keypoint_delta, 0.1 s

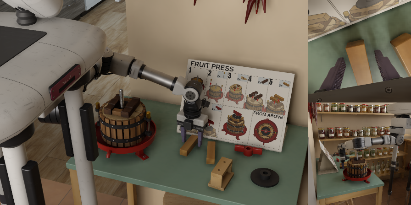R 121 1094 1538, 0 100 -1, 88 -1 -48, 56. Base. Camera 1113, -1 51 86, 100 3 0

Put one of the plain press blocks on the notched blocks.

R500500500535500481465500519 B500500500
